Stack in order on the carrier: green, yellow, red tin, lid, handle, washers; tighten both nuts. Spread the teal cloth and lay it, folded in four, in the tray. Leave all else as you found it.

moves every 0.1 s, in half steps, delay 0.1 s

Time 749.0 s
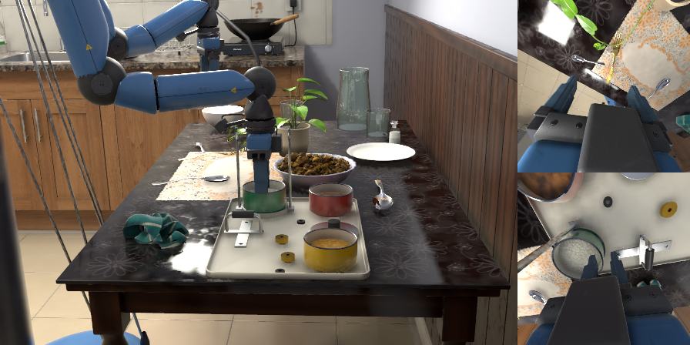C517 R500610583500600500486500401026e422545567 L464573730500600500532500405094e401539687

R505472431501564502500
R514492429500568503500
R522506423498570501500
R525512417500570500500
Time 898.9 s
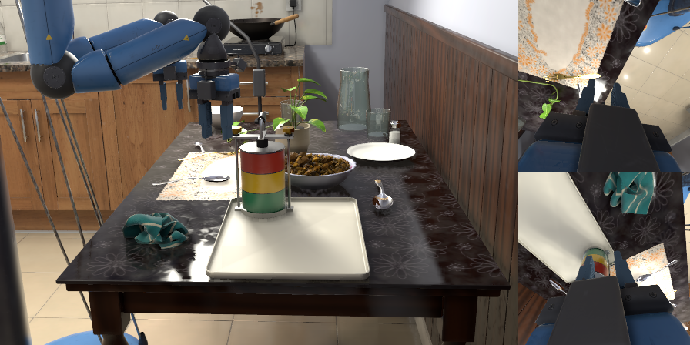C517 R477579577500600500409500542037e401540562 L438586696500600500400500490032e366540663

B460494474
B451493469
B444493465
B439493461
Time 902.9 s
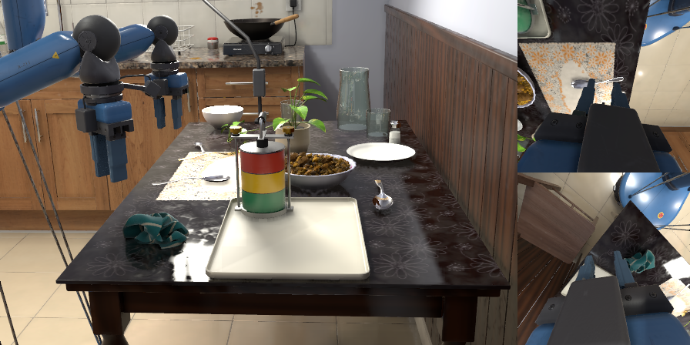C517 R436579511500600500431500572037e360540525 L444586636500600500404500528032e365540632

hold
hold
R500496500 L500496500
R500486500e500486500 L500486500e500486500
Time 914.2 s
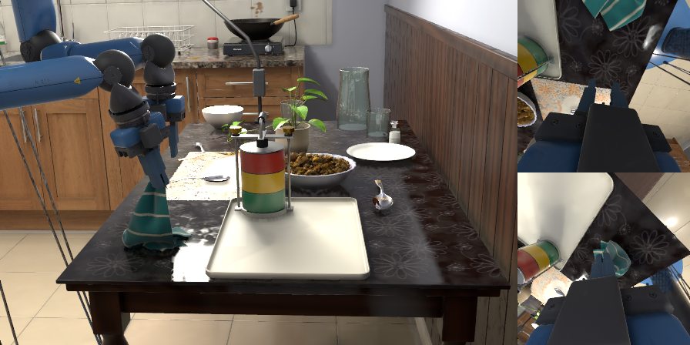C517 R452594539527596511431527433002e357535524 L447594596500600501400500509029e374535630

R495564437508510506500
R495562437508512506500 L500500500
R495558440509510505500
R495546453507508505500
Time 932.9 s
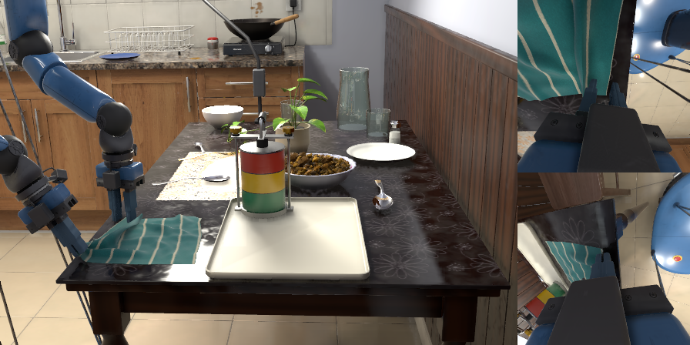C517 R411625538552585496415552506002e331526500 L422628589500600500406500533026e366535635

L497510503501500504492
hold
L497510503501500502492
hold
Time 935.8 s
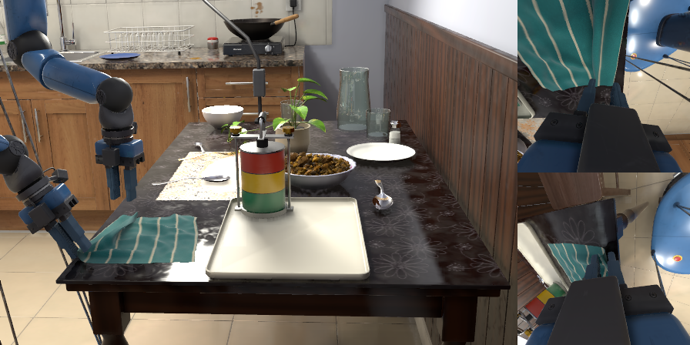C517 R411625538552585496415552506025e331526500 L423614587499600500406499533030e364535636

R497496500500500503500 L506500501500498500500
R477486501501500517500 L531502500500490500500
R460474502503500532500 L561506499499480498500
R473454504503500529500 L587510499500474497500
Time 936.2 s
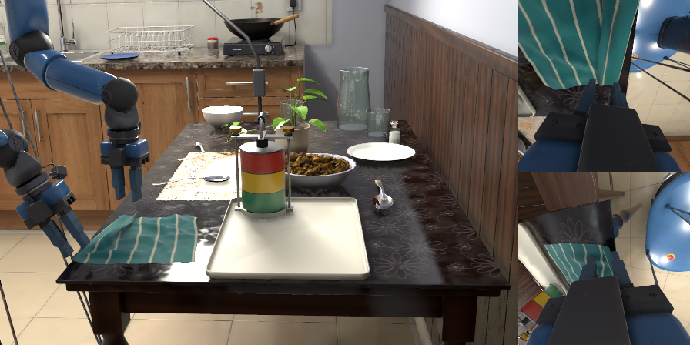C517 R408623538544590496411545506030e330526500 L428615587499600500404499528030e366535635

R500442503502498522500 L602510499502470499500
R543462499501496517500 L608510499500468500500
R580492497500496516500 L602510502500470500500
R597506496500494516500 L584508501500476497500
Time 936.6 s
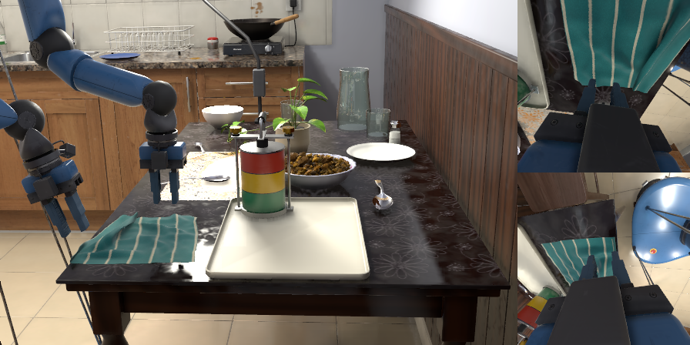C517 R412614538530595498405530505030e326526507 L449617587499600500400499505030e381534625

R599508494500494516500 L561504502500482497500
R596508491498494517500 L531502500502490499500
R595506492500494516500
R595506492500494516500
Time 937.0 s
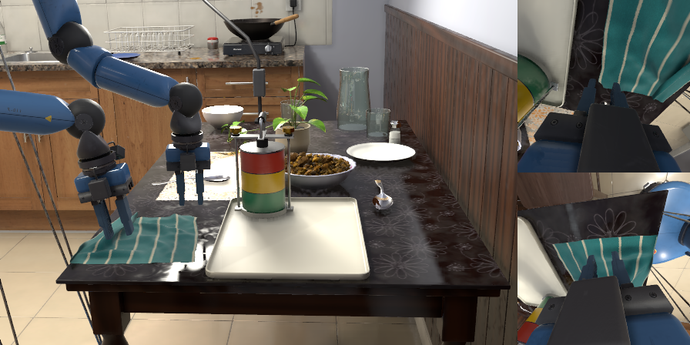C517 R434616537518598499402518501030e345534521 L461619587500600500400500494030e393531620

R595506492499496514500
R594506495500496516500
R589506495500494516500
R571504496500494513500
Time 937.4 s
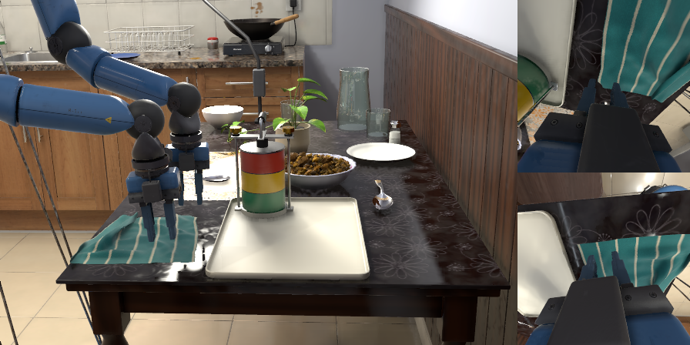C517 R454618536506600500400506497030e372535526 L460618587500600501400500494030e393531620

R549502496499496508500
R524498498
R507498499500500500500
hold
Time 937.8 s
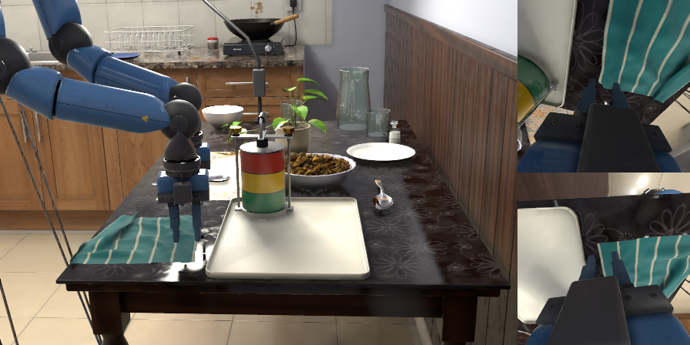C517 R463618535500600500400500494030e389531527 L461619587500600501400500494030e393531620

L500498500
R500502500 L500502500
R500516500 L500516500498500501500
R502530499 L497530500
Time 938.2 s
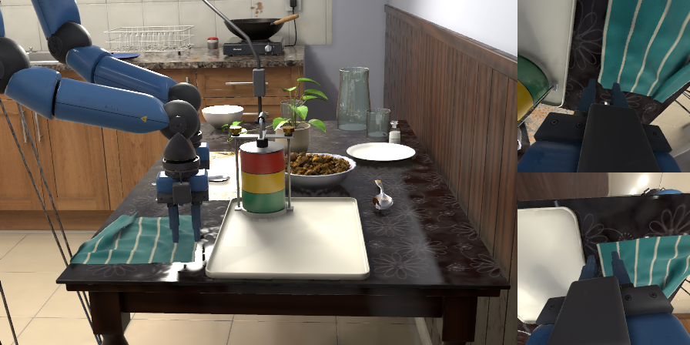C517 R463619535500600500400500494030e389531527 L460619587500600500400500494030e393531620

R502534499 L499532498
R500530500 L500530500
R500526500 L500528500
R500524500 L500524500
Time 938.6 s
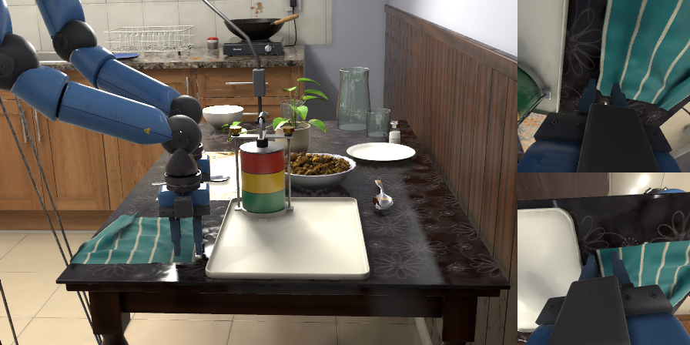C517 R464626535500600500400500494030e393530528 L460626587500600500400500494030e397530618

R499516498 L498514501
R500504500
hold
hold
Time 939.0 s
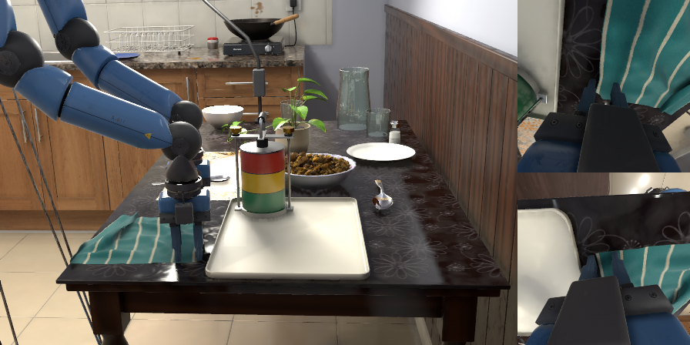C517 R464628535500600500400500494030e395529528 L460628587500600500400500494030e399529617

R498502501500500500492 L500504500500500500492
hold
hold
R500502500500500500492 L500502500499500498492
hold
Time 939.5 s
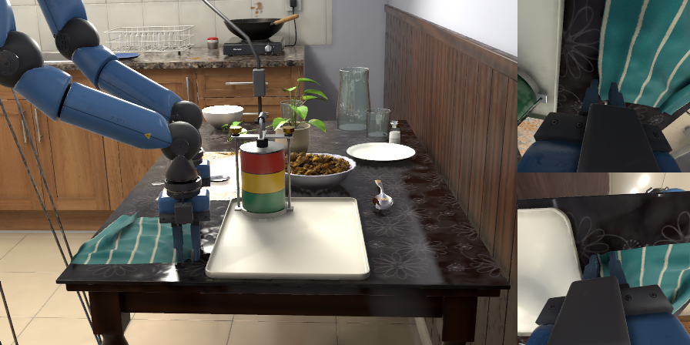C517 R463628535500600500400500494016e395529528 L460628587500600500400500494016e399529617

R502502499500500500494 L500504500500500500493
hold
R500502500502500499497 L500504500500500500497
hold
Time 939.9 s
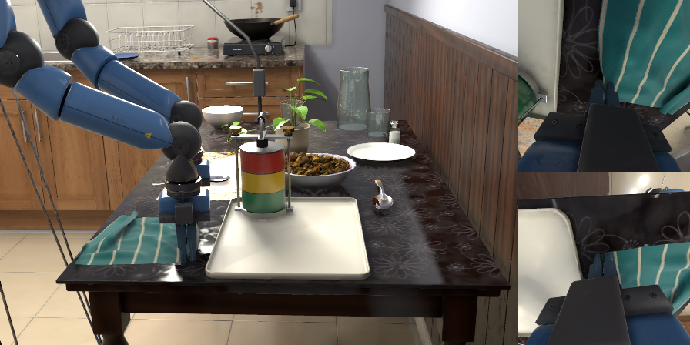C517 R463628535500600500400500494002e395529528 L460628587500600500400500494006e398529618

R500502500500500500497 L500504500500500500497
hold
hold
R493488501500500497500 L493490501499500496500
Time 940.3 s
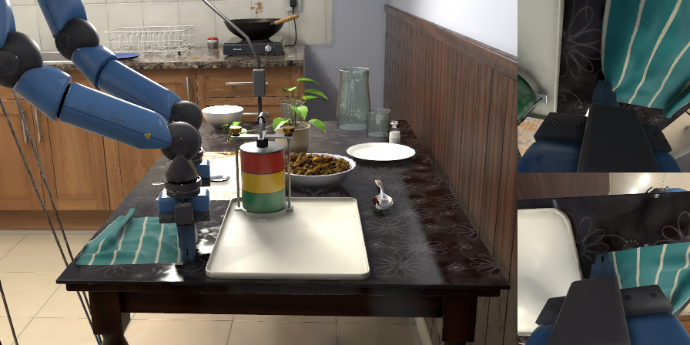C517 R463628535501600500400501494002e395529528 L460628587500600500400500494002e399529618

R480464501499500493500 L481464502498500491497
R470446501500500487500 L468448503498500488500
R464446504499500483500 L464446504499500483500
R471460503499500486500 L470458504500500484500
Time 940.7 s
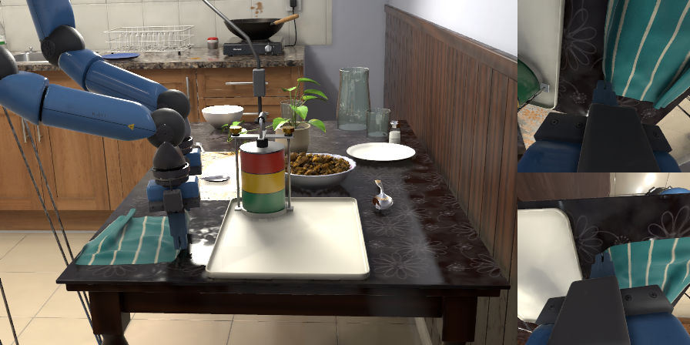C517 R459620535507600500400507494002e383533527 L456621587507600499400506494002e388533622

R486480501 L486480501
L500496500
hold
hold
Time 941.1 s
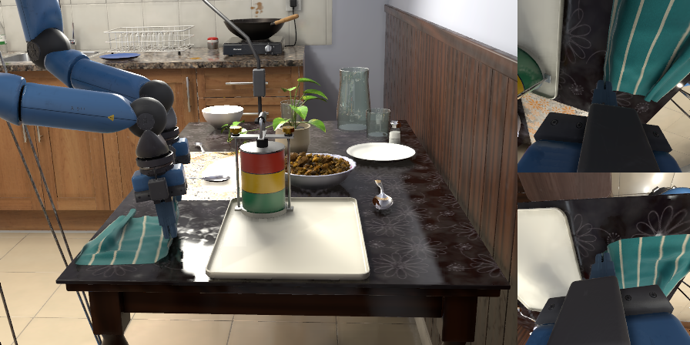C517 R456617535512599499401512494002e373535526 L453617587512599499401512494002e380534626

hold
hold
R494498499 L494498502
L496498501
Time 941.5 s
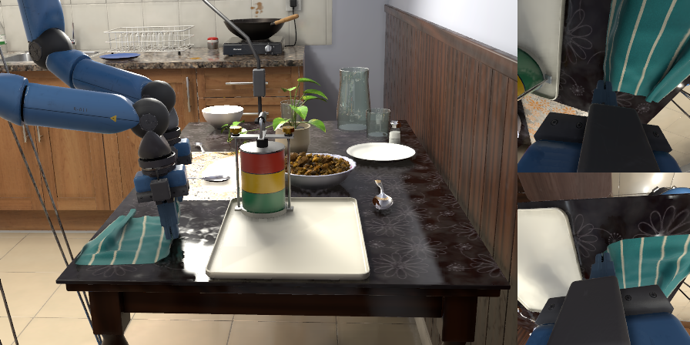C517 R456617535512599499401512494002e374535526 L453617587512599499401512494002e380534626

R500500500
hold
hold
hold
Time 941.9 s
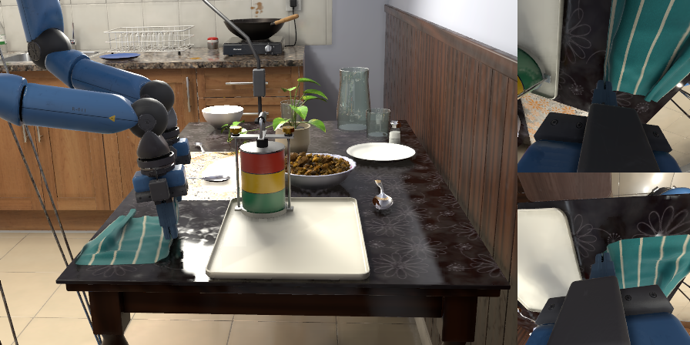C517 R456617535512599499401512494002e373535526 L452617587512599499401511494002e379535626

hold
R507472499500502500500 L512472498500502500500
R517442499500504503500 L525442495500504503500
R527420498501506504500 L536420494501504504500
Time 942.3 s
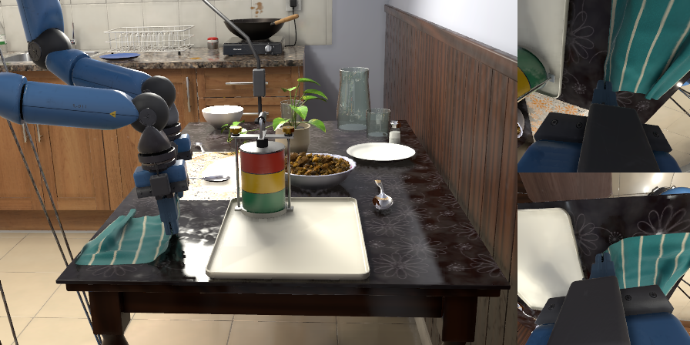C517 R457612535512599499401512495002e373535526 L454612587511599499401511495002e380535626

R533410496499506506500 L543410496501504504500
R536404496499506506500 L547404495501506504500
R537404495499506506500 L549404494501506507500
R540406496501506507500 L552406494501506507500
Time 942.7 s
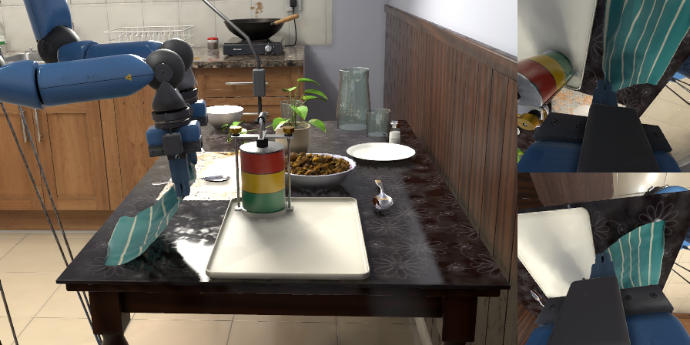C517 R464592535508600499400508500002e379534526 L464592586508600499400508499002e386533623

R542410494501506507500 L556410493502506506500
R546414493501506507500 L561416492502508506500
R548424492501508507500 L563424492502508506500
R542440494501508507500 L555440494502506506500
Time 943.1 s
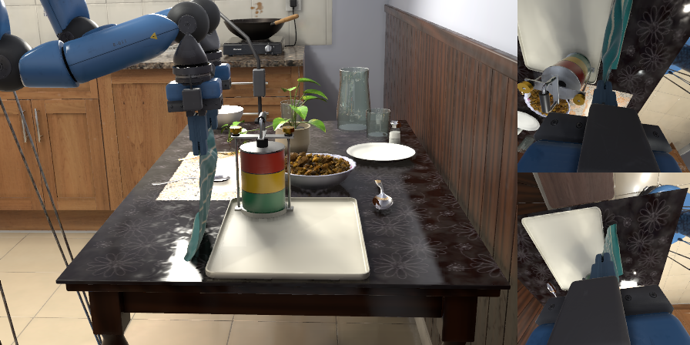C517 R474573533503600499400503504002e392530527 L476573584503600499400503504002e400529618

R532456497 L540458496501506504500
R514476499501502502500 L519478498500504503500
R503492500 L504490499
hold
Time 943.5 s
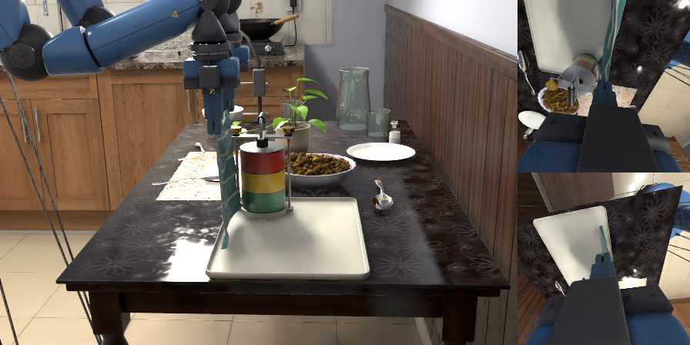C517 R480565532500600500400500508002e402526527 L484566584500600500400500508002e411523614

hold
hold
R502500499
R503500497 L503502500
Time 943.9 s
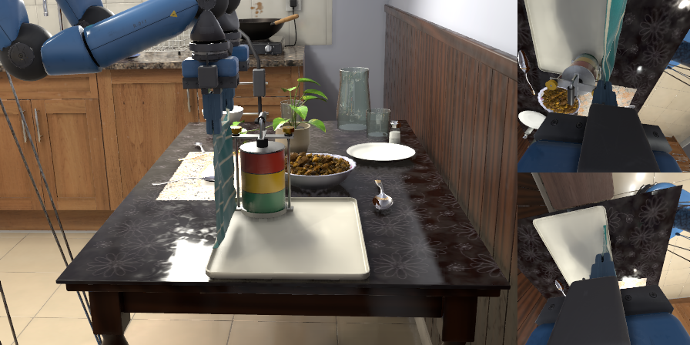C517 R479565533500600500400500508002e402526527 L483565584500600500400500508002e411523614

R504502499 L503502500
L502500499
hold
hold
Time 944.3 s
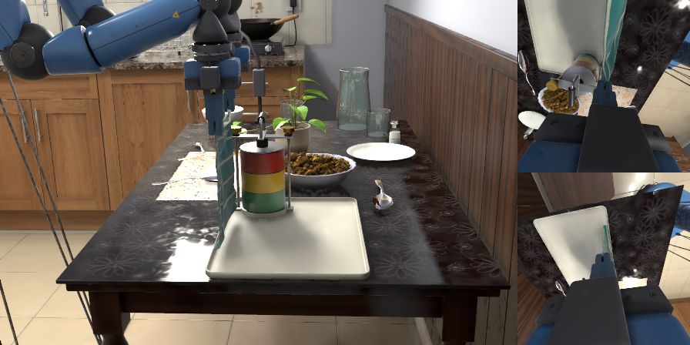C517 R480566532500600500400500508002e402526527 L484566584500600500400500508002e412523614

hold
hold
hold
hold
